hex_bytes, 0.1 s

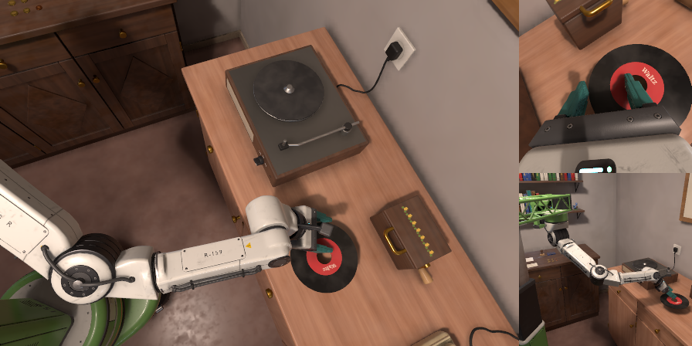R 225 770 119, 74 67 -5, -6 0 -100, 67. Camera 846, 7 94 34, 100 -7 0

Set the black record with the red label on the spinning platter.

88C73374283B8067C7575
